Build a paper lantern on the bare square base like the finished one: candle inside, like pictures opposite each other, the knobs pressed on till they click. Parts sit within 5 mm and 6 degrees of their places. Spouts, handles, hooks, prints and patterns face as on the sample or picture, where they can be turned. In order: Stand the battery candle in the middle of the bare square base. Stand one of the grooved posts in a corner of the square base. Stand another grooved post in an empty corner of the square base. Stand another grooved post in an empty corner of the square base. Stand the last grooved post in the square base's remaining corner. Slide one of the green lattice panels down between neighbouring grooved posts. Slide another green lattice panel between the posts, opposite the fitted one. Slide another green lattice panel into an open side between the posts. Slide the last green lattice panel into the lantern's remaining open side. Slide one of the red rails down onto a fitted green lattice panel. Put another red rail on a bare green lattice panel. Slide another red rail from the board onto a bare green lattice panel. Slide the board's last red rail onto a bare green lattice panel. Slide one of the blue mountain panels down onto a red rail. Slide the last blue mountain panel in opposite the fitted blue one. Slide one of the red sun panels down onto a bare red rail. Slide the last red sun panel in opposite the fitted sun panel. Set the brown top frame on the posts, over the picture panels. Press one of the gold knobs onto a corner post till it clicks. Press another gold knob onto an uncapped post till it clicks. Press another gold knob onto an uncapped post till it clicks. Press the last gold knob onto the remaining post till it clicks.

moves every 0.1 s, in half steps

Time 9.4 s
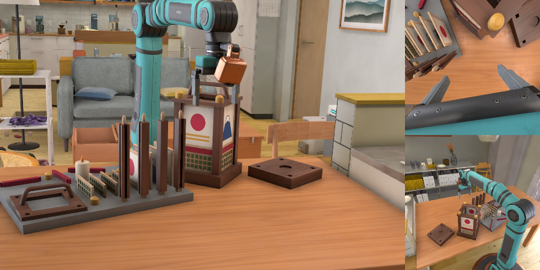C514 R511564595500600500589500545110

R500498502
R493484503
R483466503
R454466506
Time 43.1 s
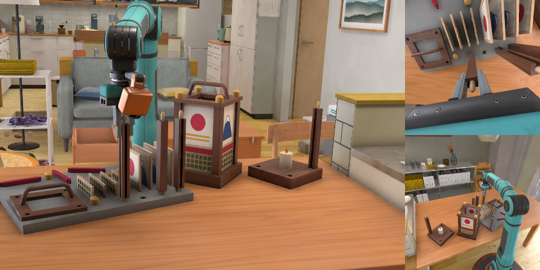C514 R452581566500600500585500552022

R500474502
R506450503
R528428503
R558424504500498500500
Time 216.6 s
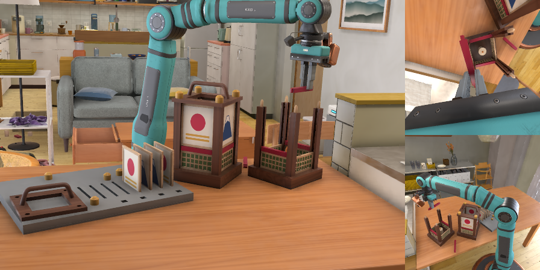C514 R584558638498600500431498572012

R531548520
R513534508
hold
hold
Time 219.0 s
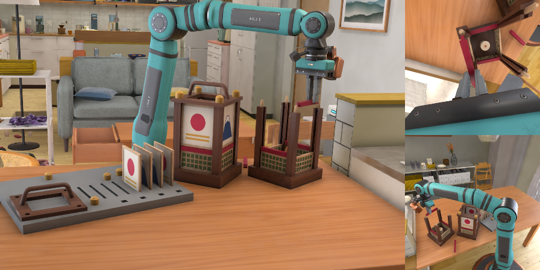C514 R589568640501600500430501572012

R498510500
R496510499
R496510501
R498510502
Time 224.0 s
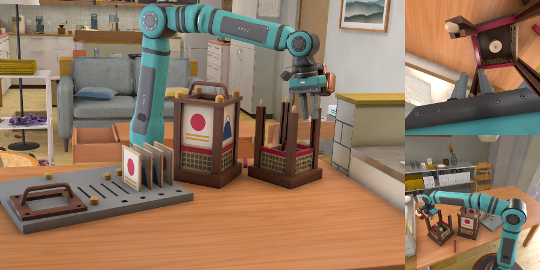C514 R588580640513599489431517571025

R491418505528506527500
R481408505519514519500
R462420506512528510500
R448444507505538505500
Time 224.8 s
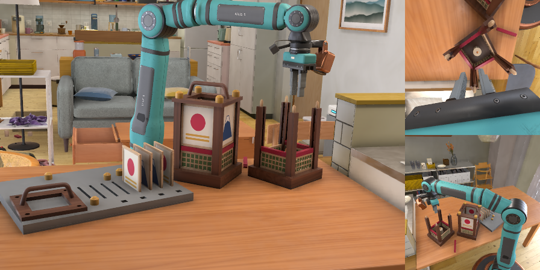C514 R575563642501600500462501592028

R436486509500550500500
R435486511500548500500
R436484509500548500500
R436484509500548500500
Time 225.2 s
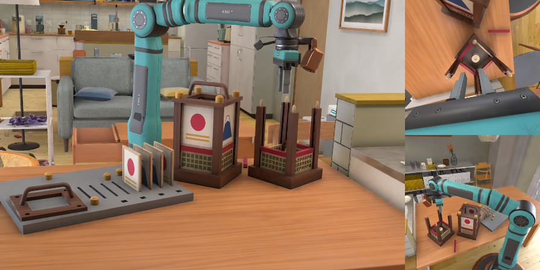C514 R565561644501600500490500599028

R436484509500550502500
R437488510500550502500
R439498510500548500500
R444510509500544500500
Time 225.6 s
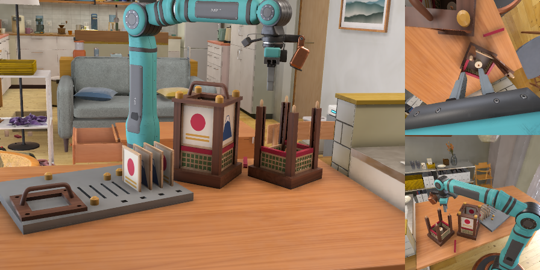C514 R555560645501600499518500598028

R456526507500532500500
R471534505500520500500
R485528504500510500500
R493516503
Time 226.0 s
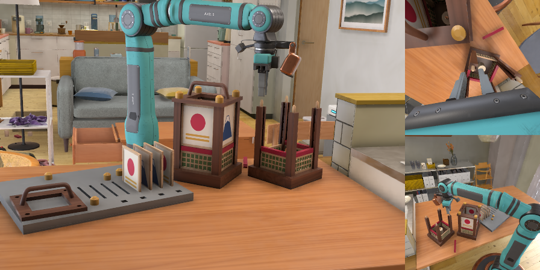C514 R550565646501600500530500595028

hold
hold
hold
R499508508
R500520514502500502500
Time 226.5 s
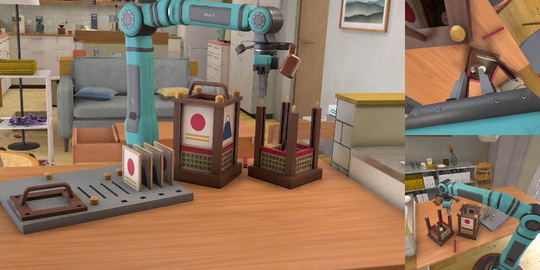C514 R550566646501600500530500595028

R500530514
R501532508
R501524506
R501512506
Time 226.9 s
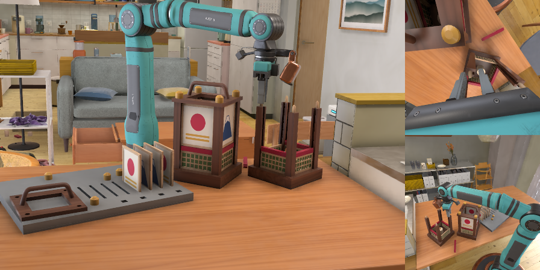C514 R550571648499600500530500595028

R503504509
R502500511
R502498511
R503498509
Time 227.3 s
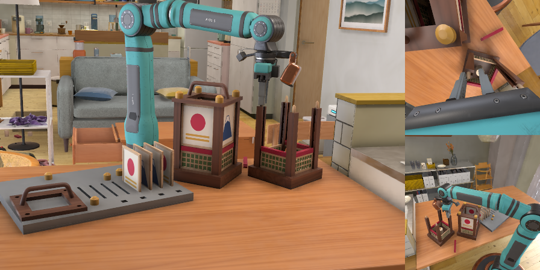C514 R551572649500600500530500595028

R501498506
hold
hold
hold
R496486497
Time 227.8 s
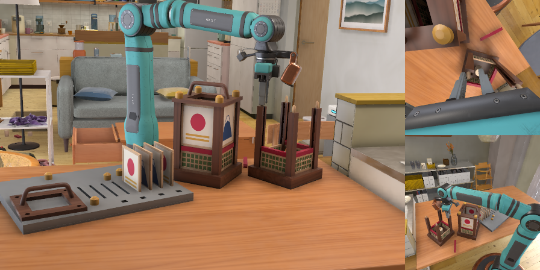C514 R551572650500600500530500595028

R497472495
R496448499500504500500
R495432507498510500500
R492444525500522500500
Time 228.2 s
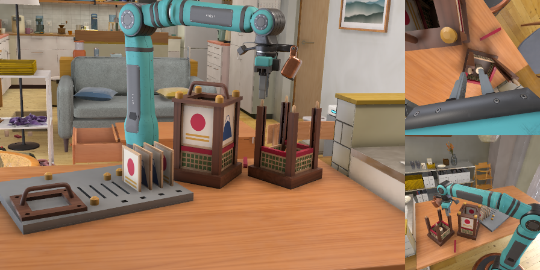C514 R551565649500600500532500595028

R491468539500536500500
R490500549500544500500
R489516551500548498500
R489524551500548498500
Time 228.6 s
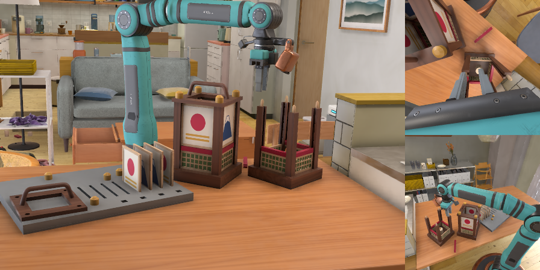C514 R550563656500600500553500585028

R489526551500548498500
R489528553500548500500
R489528553500548500500
R487526553500548500500
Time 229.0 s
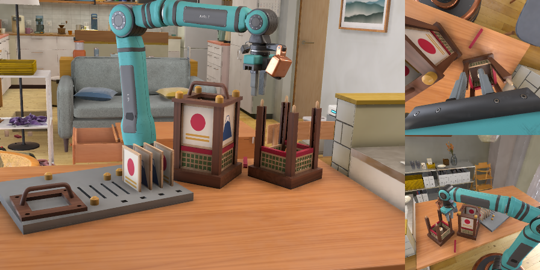C514 R548568665500600500574500567028

R487528553500548500500
R489530551500548500500
R489534551500548498500
R489540551500548498500
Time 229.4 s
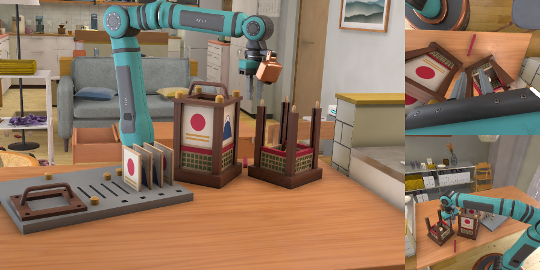C514 R547573673500600500590500543028

R489546553500548500500
R489556551500548500500
R489566551500548500500
R490586549500546500500
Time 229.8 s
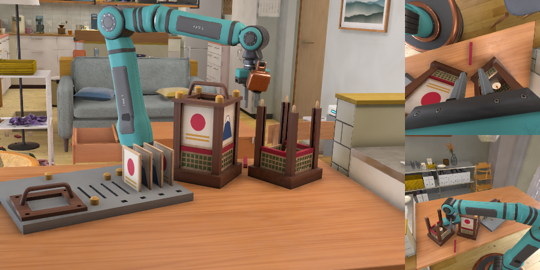C514 R545582682500600499599500517028

R490602547500544498500
R491618539500534498500
R493628527500524498500
R495628515500514500500
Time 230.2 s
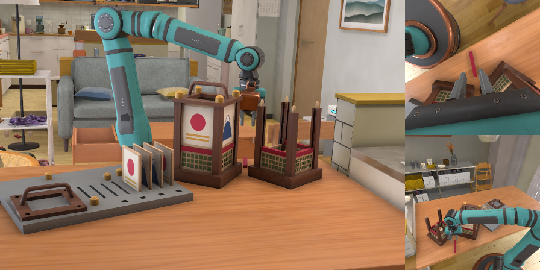C514 R544601688501600499600499495028

R497622508
R497598504
R497572504
R498540502
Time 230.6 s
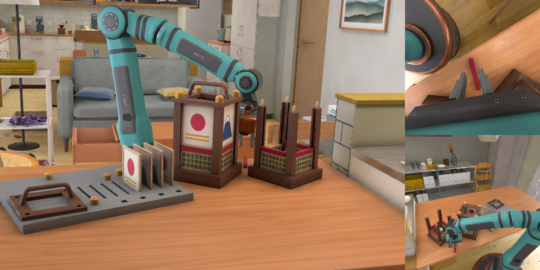C514 R544620689500600499600500492028

hold
hold
R500500502
hold
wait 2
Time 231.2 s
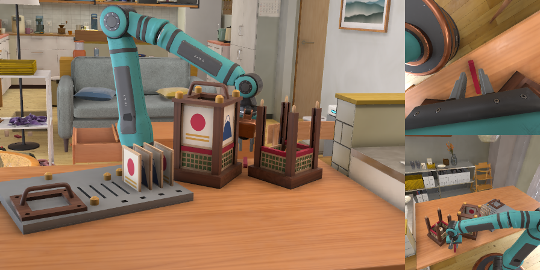C514 R544622689501600499600499492028

hold
R500498500
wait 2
R500510500
R498522500
R498534500
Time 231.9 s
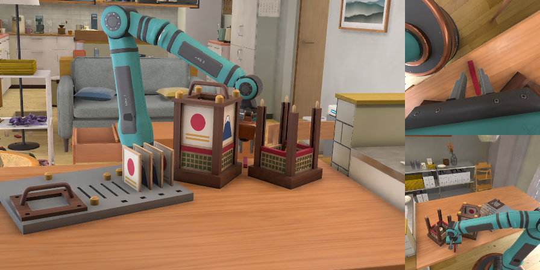C514 R544624689501600499600499492028

R498536502
R500534502500502500500
R500528502
R498518502
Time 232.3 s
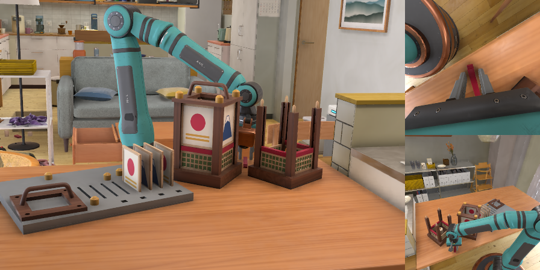C514 R544630689500600499600500491028

hold
hold
hold
R500498500500500500472
hold
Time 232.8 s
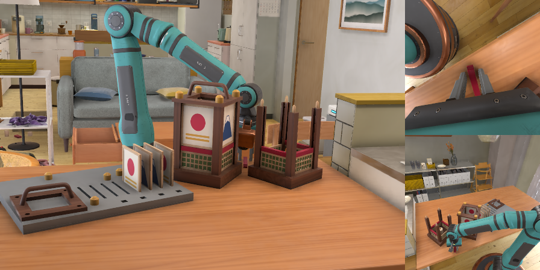C514 R544631689500600499600500491027

hold
R498498502
hold
hold
R500472502
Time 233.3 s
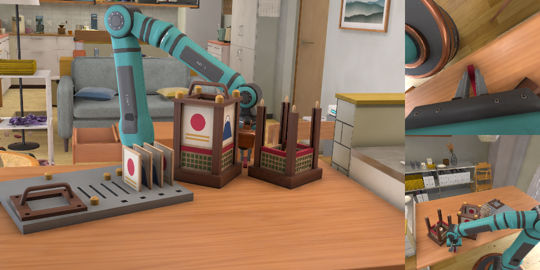C514 R544631689500600499600500491014

R500442500
R498402500
R494374501500498500500
R490356498
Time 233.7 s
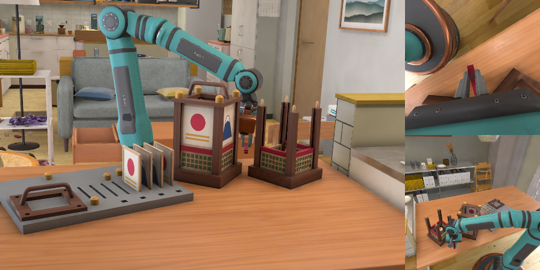C514 R544615689501600499600499492014

R484348497500496500500
R475348494500496500500
R467348492500494500500
R457352489500492500500
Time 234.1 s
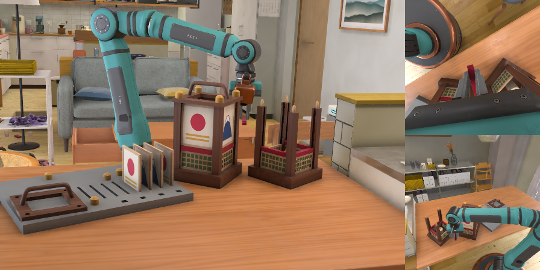C514 R540590688501600499600499494014

R452354486500490502500
R446356483500488502500
R442356482500488502500
R440356482500488500500
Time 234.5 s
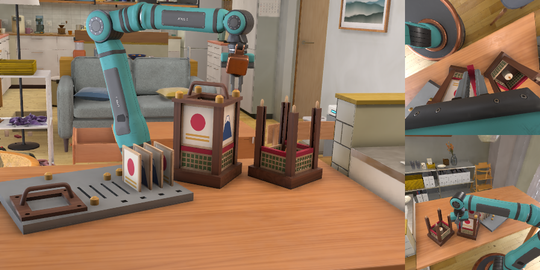C514 R531566685501600499600499501014

R438358481500488502500
R429366476500486502500
R419378466500486502500
R405402451500484502500
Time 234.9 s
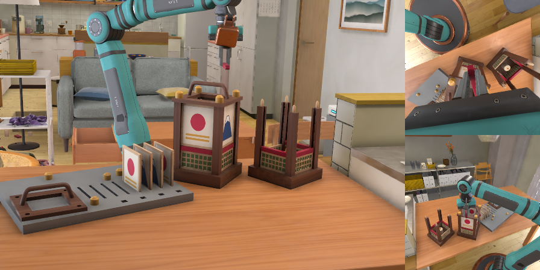C514 R519544680501600500600499509014

R395430439500484502500
R390468432500484502500
R391500428500486502500
R391528425500486502500
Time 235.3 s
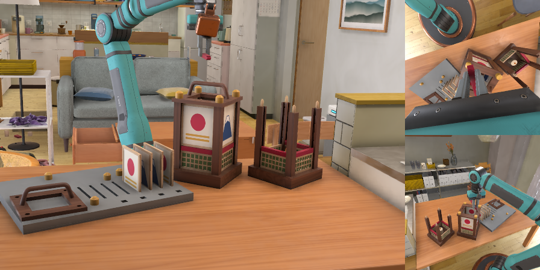C514 R501538669501600500598499518014

R394548421498488502500
R394560421498488502500
R392566421498488502500
R392568419498488502500
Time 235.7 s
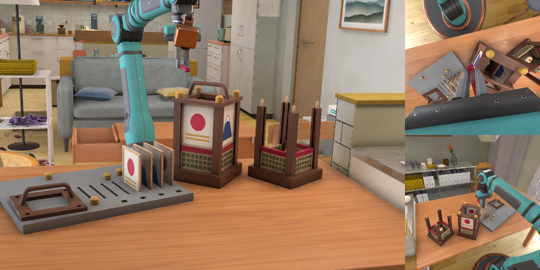C514 R483548656501600500597499524014

R391570416498488502500
R389570416500488502500
R387570416500488502500
R387572416500488502500
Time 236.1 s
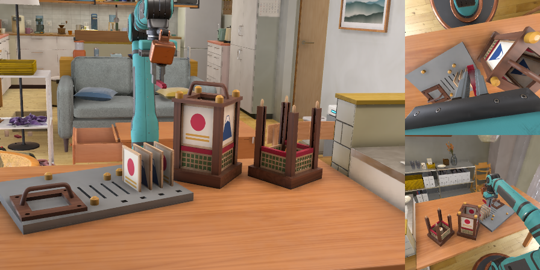C514 R465559642501600501595499531014

R387572416498488502500
R386574418498488502500
R388576422500488498500
R388582430503488492500
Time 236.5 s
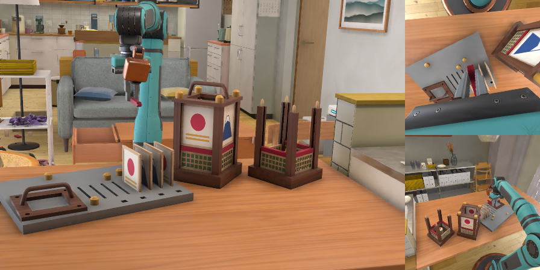C514 R447571629502600501593498538014

R390588443509486483500
R397592460513486472500
R410592482519488463500
R427586502522490457500
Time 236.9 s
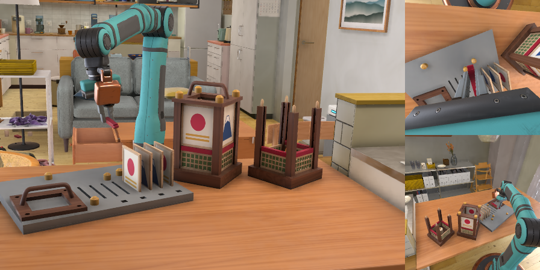C514 R431586623519598509588479544014

R444576519524490455500
R456566529524492455500
R467558537524492455500
R473554542526494456500
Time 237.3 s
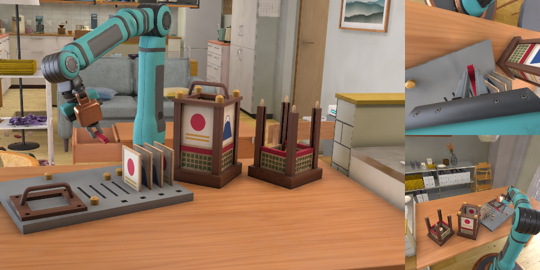C514 R423598627542587524576452543014

R474552544528494454500
R476552545528494454500
R474554542528494456500
R477560541525494460500
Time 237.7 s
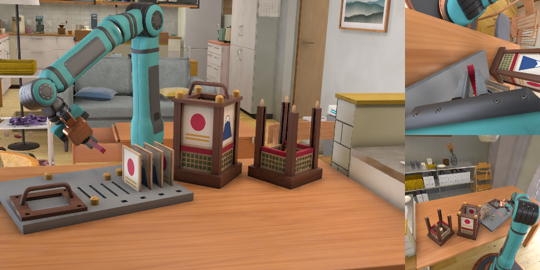C514 R419607634562569538559427535014

R480568535522494465500
R485570526517496474500
R491568517511496484500
R496554510505498493500
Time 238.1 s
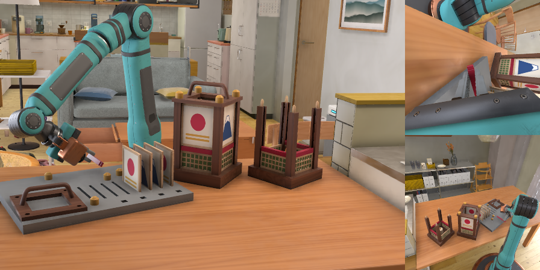C514 R417619638570555545546416529014

R499532506
hold
hold
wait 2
R502502502
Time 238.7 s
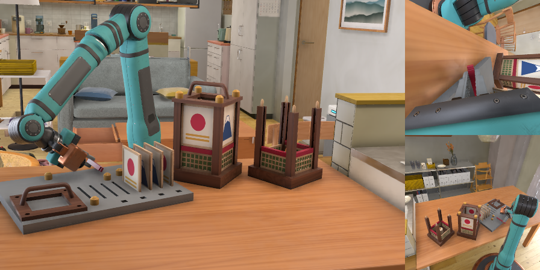C514 R417622638571554545546416529014

R502506502500498502500
R502510502499498504500
R502510502
hold
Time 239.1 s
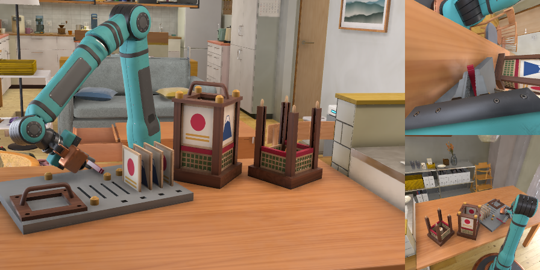C514 R417623638569555546547417530014

hold
hold
R500500502500500500514
hold
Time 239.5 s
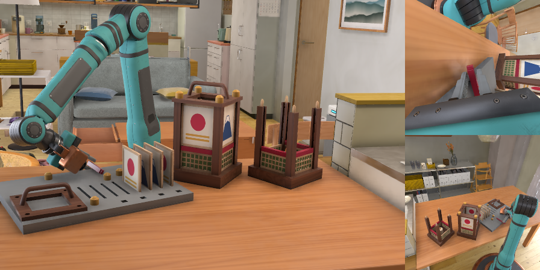C514 R417624638569555546547417530028

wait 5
R502498502
R504498503
hold
hold
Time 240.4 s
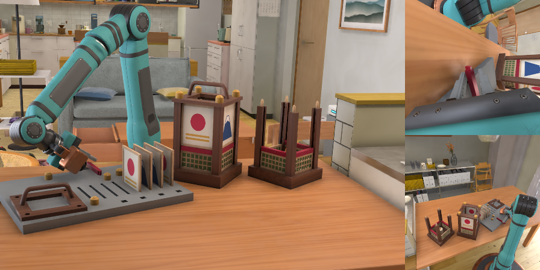C514 R417624638569555546547417530028

hold
R492490497
R483482491
R478474488
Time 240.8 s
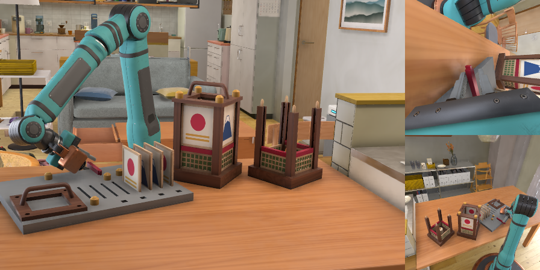C514 R416623638569556546547417530028

R478468488
R485466491
R490468496
R498476500
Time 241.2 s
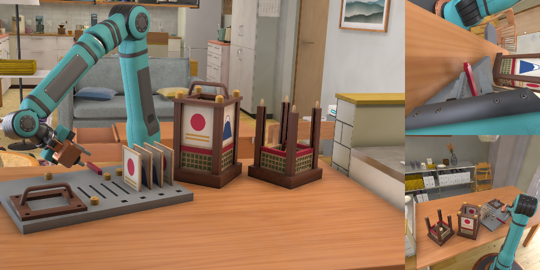C514 R413618636569555546547417530028

hold
hold
R500498502
hold
hold
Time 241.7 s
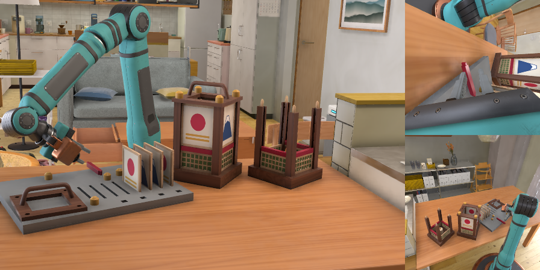C514 R413617636569555546547417530028

R502480502499500504500
R504464501497500508500
R509460495489500516500
R514472492481500525500
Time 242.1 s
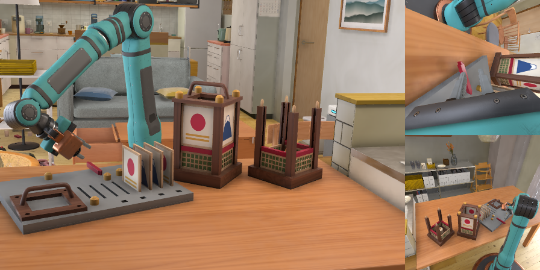C514 R413612635566561544551421532028

R518488489478500533500
R520498487476500536500
R521504485473500538500
R519504485473500538497
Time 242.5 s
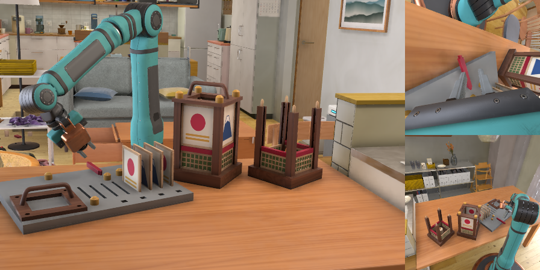C514 R416612632551578535566438542028

R517504485473500538500
R517506485473500538500
R517504485473500540500
R517504485473500540500
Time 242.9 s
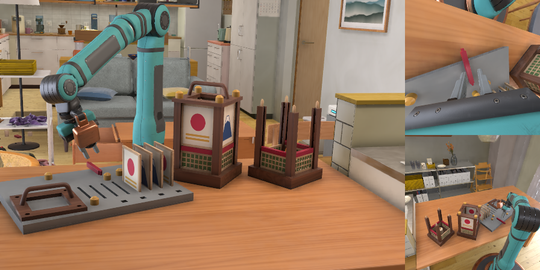C514 R419613630532592522578461550025

R517504485473500540500
R517504485473500538500
R517506485474500536500
R515512486476500532500
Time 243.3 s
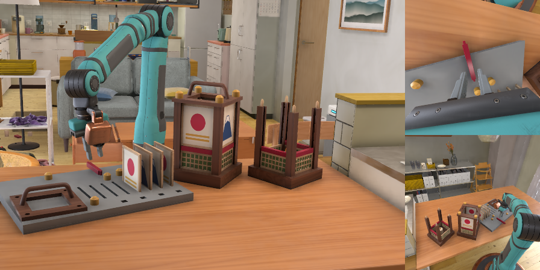C514 R422615627511599508583487554025

R512520490480500525500
R509524493487500518500
R505518497492500511500
hold
